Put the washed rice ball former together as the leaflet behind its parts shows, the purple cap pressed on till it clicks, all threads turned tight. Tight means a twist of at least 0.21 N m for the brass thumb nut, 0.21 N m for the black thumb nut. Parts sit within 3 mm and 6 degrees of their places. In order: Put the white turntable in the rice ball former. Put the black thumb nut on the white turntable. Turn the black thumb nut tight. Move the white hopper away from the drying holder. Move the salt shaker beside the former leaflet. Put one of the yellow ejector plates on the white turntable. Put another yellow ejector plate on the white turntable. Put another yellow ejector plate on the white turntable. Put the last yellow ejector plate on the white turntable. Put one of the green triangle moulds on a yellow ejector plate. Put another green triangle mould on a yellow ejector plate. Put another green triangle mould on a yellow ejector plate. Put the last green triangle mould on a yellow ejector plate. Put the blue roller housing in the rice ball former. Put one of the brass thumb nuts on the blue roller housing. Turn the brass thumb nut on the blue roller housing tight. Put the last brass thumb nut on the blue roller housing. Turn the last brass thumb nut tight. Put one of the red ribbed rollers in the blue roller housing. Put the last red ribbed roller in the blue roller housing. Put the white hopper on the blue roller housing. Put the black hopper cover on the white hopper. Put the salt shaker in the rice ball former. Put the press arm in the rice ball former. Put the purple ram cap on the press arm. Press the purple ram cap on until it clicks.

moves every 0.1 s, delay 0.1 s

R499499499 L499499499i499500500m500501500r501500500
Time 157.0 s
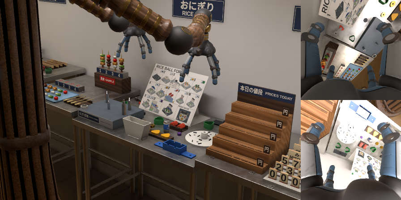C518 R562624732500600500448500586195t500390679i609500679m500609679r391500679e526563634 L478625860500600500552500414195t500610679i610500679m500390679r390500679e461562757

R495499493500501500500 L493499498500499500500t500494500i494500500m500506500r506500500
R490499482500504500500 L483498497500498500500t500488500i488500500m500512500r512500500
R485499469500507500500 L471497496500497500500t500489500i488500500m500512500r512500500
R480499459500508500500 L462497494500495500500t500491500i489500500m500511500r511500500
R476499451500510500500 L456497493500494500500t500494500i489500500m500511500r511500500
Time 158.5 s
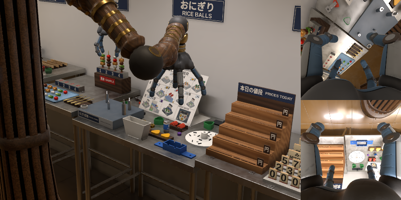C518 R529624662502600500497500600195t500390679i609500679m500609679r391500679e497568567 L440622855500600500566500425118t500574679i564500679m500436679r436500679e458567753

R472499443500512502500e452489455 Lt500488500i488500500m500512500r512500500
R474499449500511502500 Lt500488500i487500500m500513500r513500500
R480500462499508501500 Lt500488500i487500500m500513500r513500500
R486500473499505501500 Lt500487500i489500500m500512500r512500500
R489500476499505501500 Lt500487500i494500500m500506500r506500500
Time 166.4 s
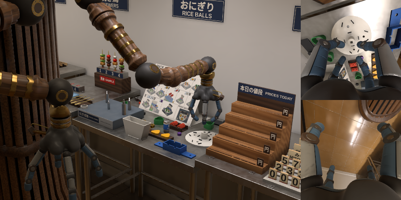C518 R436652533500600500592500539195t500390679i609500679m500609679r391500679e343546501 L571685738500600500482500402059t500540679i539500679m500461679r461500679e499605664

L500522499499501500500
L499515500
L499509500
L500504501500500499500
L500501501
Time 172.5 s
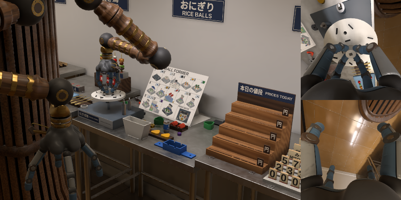C518 R436652533500600500592500539195t500390679i609500679m500609679r391500679e344546501 L442668810500600499480499402024t500522678i522499678m500477678r478500678e513604736

L500504500e500500497
L499501501
hold
hold
hold
L500499499i464503475
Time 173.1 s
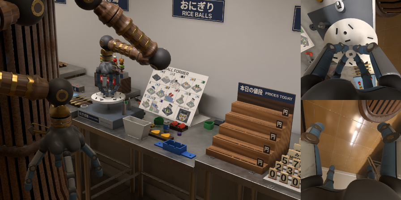C518 R436652533500600500592500539195t500390679i609500679m500609679r391500679e344546501 L442670811500600500480500402024t500522678i522500678m500477678r478500678e512605735

L500500498500501500500
L499500498500502500500
L499500498500502499500
L499502498
L499503500500501500500
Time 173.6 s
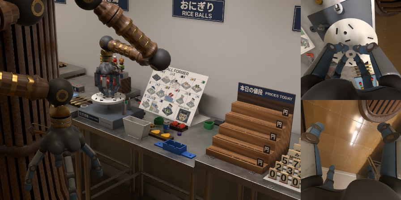C518 R436652533500600500592500539195t500390679i609500679m500609679r391500679e344546501 L442671809500600500477500403024t500522678i522500678m500477678r478500678e512605734

L499504501
L499504500
L499504500
L499504500
L499505500
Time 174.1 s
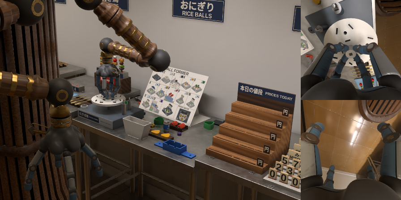C518 R436652533500600500592500539195t500390679i609500679m500609679r391500679e344546501 L442674809500600500477500403024t500522678i522500678m500477678r478500678e512606733

L499505501
L500504501
L500504500
L499504500
L499504501
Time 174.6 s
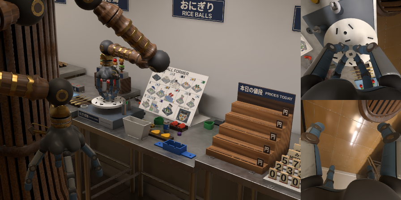C518 R436652533500600500592500539195t500390679i609500679m500609679r391500679e344546501 L442677809500600500477500403024t500522678i522500678m500477678r478500678e511607732

L499504501
L499504500
L499504500
L500504500
L500504500
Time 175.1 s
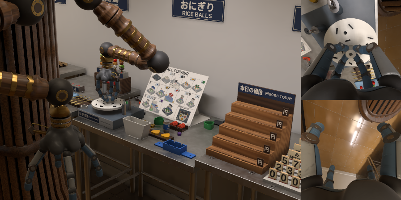C518 R436652533500600500592500539195t500390679i609500679m500609679r391500679e344546501 L442680809500600500477500403024t500522678i522500678m500477678r478500678e510607732

L499505501
L499505501e501499502
L499504500
L499504500
L499504501
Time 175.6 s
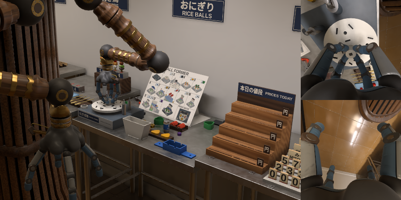C518 R436652533500600500592500539195t500390679i609500679m500609679r391500679e344546501 L442683809500600500477500403024t500522678i522500678m500477678r478500678e510608732

L499504501
L499504500
L499504500
L499504500
L499503500
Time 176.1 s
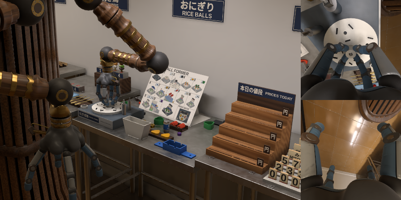C518 R436652533500600500592500539195t500390679i609500679m500609679r391500679e344546501 L442686809500600500477500403024t500522678i522500678m500477678r478500678e510608732

L499502500
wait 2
L500500501
hold
L499501501t500487493i480502489m501520489r519500489
Lt500499500i499500500m500501500r501500500
Lt500501500i501500500m500499500r499500500
Lt500501500i501500500m500499500r499500500
Lt500502499i501500499m500499499r499500499
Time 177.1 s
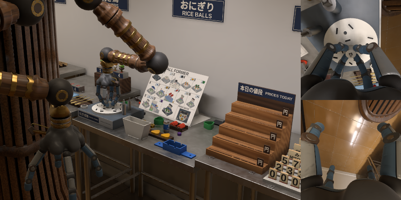C518 R436652533500600500592500539195t500390679i609500679m500609679r391500679e344546501 L442687809500600500477500403028t500524679i524500679m500475679r476500679e509609732

Lt500502499i502500499m500498499r498500499
Lt500509500i509500500m500491500r491500500
Lt500510500i512500500m500489500r488500500
Li509500501m500492501r492500501
Lt500503500i504500500
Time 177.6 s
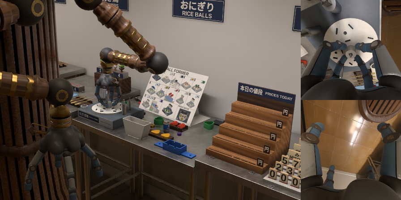C518 R436652533500600500592500539195t500390679i609500679m500609679r391500679e344546501 L442687809500600500477500403046t500533678i533500678m500467678r467500678e509609732

hold
hold
L500491500t500496500i496500500m500505500r505500500
L501481501
L505474503t500499500i499500500m500501500r501500500
L513472506t500495498i491500496m500509496r509500496e510488503
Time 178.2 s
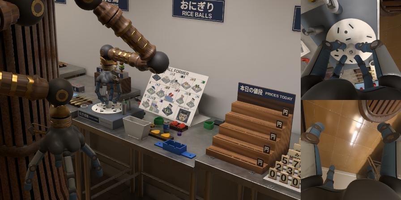C518 R436652533500600500592500539195t500390679i609500679m500609679r391500679e344546501 L442681809500600500477500403043t500531678i532500679m500468679r469500679e510608732

L527471510499501500500t500499500i498500500m500501500r501500500e516483501
L540472515499502500500t500496499i494500498m500508498r507500498e518480497
L550479519500503500500t500492496i488500495m500513494r512500494e518480494
L555491521500503500500t500501501i502500501m500498501r498500501e516482493
L555507520500502500500e511488493
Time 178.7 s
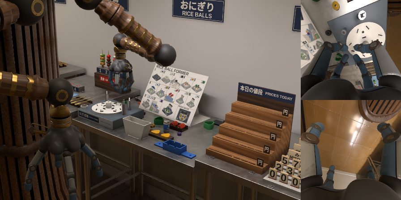C518 R436652533500600500592500539195t500390679i609500679m500609679r391500679e344546501 L463668817500600500473500404025t500525676i522500675m500479675r479500674e518599731

L552520519500502499500e506494494
L544530517500503499500e502499497
L535535513e498503499
L523535509501501499500e495506499
L513532505e494508500
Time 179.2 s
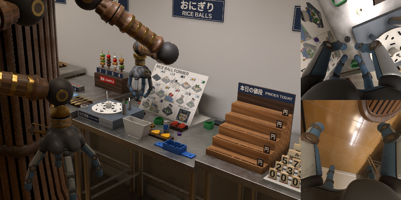C518 R436652533500600500592500539195t500390679i609500679m500609679r391500679e344546501 L488681825499600499469499405040t500530679i530500678m500470679r470500678e521596729

L505526502e494508500
L501519501e495506500
L499511501
L498506500
hold
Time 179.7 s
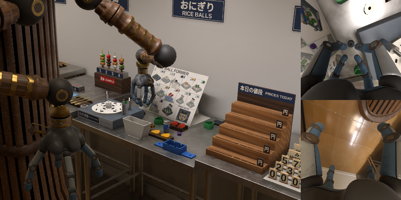C518 R436652533500600500592500539195t500390679i609500679m500609679r391500679e344546501 L491692827500600500469500405040t500530679i530500678m500470679r470500678e518599730

hold
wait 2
Lt500491501i502500500m500502500r497500500
Lt500488499
Lt500479490
Lt500473482i501500501
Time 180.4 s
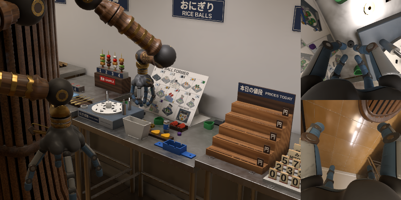C518 R436652533500600500592500539195t500390679i609500679m500609679r391500679e344546501 L491693826500600500469500405029t500521679i531500678m500472679r468500678e518600729

Lt500474480m500501500
Lt500480483
Lt500483485
Lt500485486
Lt500486482
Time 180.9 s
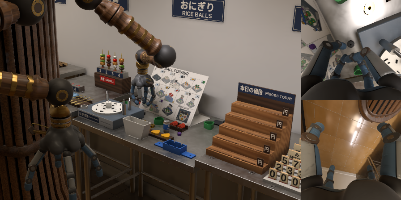C518 R436652533500600500592500539195t500390679i609500679m500609679r391500679e344546501 L491693826500600500469500405000t500484652i532500679m500473679r468500679e518600729

Lt500485479
Lt500489483
Lt500493487
Lm500507500
Lt500499494m500514493
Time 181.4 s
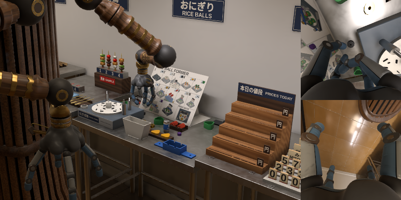C518 R436652533500600500592500539195t500390679i609500679m500609679r391500679e344546501 L491693826500600500469500405000t500467627i532500679m500473679r468500679e518600729

Lt500499496m500514493
Lm500514493
Lm500513492
Lm500513491
Lt500500501m500513491
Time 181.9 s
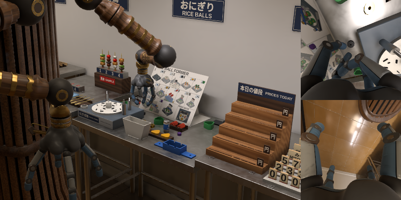C518 R436652533500600500592500539195t500390679i609500679m500609679r391500679e344546501 L491693826500600500469500405000t500466621i532500679m500492670r468500679e518600729

Lm500512490
Lm500512490
Lm500512490
Lm500511490
Lt500500501m500511490
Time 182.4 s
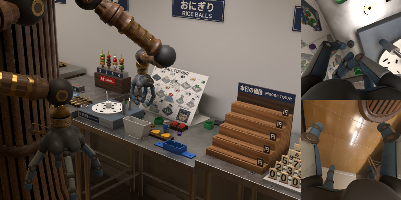C518 R436652533500600500592500539195t500390679i609500679m500609679r391500679e344546501 L491693826500600500469500405000t500467619i532500679m500501661r468500679e518600729

Lt500499500m500511489
L500502501t500500499m500507493
L500512500m500507493
L499523500t500499501m500507493
L498526500t500499502m500507493
L499523500500501500500t500499503m500506493e494506501
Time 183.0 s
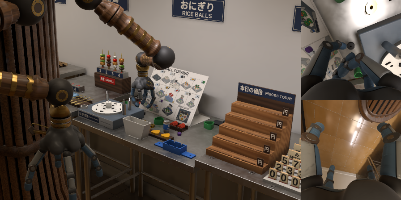C518 R436652533500600500592500539195t500390679i609500679m500609679r391500679e344546501 L491698826500600500469500405000t500467618i532500679m500505655r467500679e516602730

L500518500t500499504m500506493
L500513501m500506493
L499507500t500500501m500506493
Lt500501500m500506493
Lt500500501m500506493
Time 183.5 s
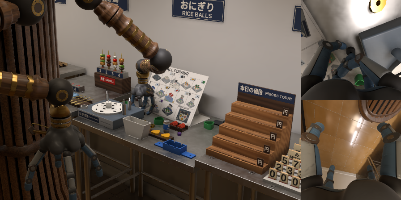C518 R436652533500600500592500539195t500390679i609500679m500609679r391500679e344546501 L491707826500600499468499405000t500467618i532500679m500505652r467500679e514604731

Lm500506493
Li496500500m500506493r504500500
Lt500499503m500506493
Lt500499504i491500496m500506493r509500496
Lt500499505i491500496m500506493r509500496
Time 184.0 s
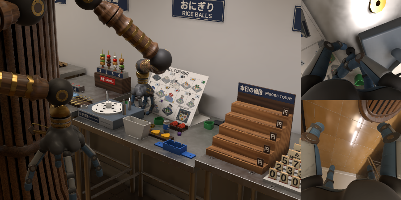C518 R436652533500600500592500539195t500390679i609500679m500609679r391500679e344546501 L491707826500600500468500405000t500467616i530500679m500507647r470500679e514605731

Li491500496m500506493r509500496
Li491500495r509500495
Lt500500502i491501496m500506493r509500496
Lt500500501m500506493
Li492500496
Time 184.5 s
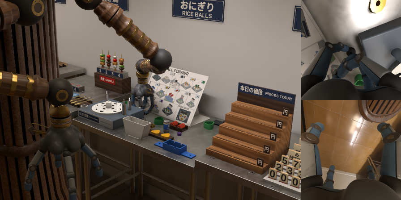C518 R436652533500600500592500539195t500390679i609500679m500609679r391500679e344546501 L491707826500600500469500405000t500467617i523500676m500507646r477500675e514605731

Lt500500502r508501496
Lt500499503m500505494
Lt500499504
hold
L499499501
L499494501
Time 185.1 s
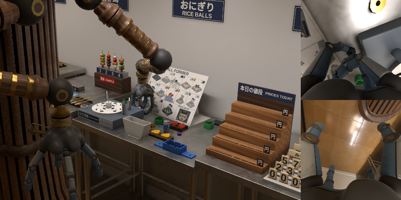C518 R436652533500600500592500539195t500390679i609500679m500609679r391500679e344546501 L491707826500600500468500405000t500466616i523501676m500508644r477500675e514605731

L499487500
L498478499
L495469499e511490495
L487459496e512488495
L476454493500499500500e510489495
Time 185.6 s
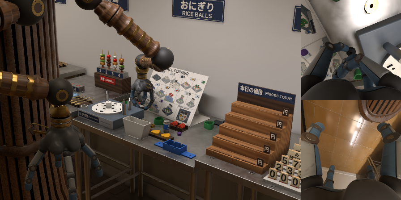C518 R436652533500600500592500539195t500390679i609500679m500609679r391500679e344546501 L490698826500600500468500405000t500466616i523501676m500507645r477500675e516602729

L466454489e506493496
L458458486e502497499
L451466484499499500500e498502503
L447476483e493507507
L448491483e489512508
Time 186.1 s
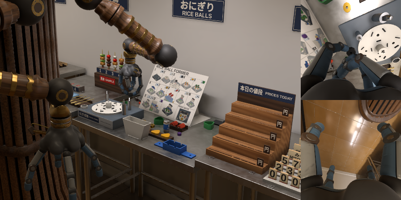C518 R436652533500600500592500539195t500390679i609500679m500609679r391500679e344546501 L470674819500600501470501405000t500466616i523501676m500507644r477500675e519599728

L451502485499499501500e486515507
L458508487e485514506
L466510489e487512505
L475509493
L482507495
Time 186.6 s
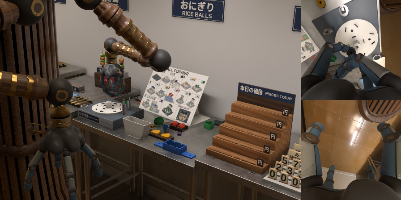C518 R436652533500600500592500539195t500390679i609500679m500609679r391500679e344546501 L448673811500600500471500404000t500466616i522501676m500507645r477500675e512606731

L491504498
L496503499
L499502500
hold
hold
